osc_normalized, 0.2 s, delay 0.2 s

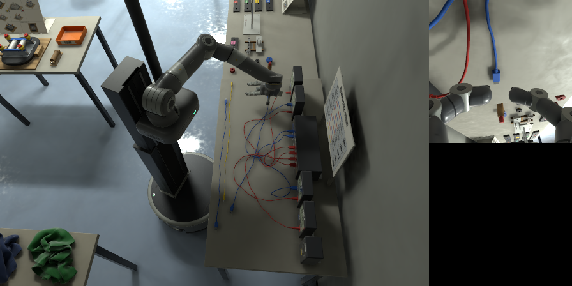R 374 572 71, -21 40 -89, -96 -24 12, 21, tips 0 -23 158, 30 123 159, 0 21 160, -30 124 157. Base. Camera 731 -588 1507, -30 42 -86, 89 45 -8

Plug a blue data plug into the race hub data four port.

[-0.002, 0.000, -0.003, 0.001, 0.003, 0.004, 0.72, 0.000, 0.000, 0.000, 0.000, 0.000, 0.000, 0.000, 0.000, 0.000, 0.000, 0.000, 0.000, 0.000, 0.000, 0.000]
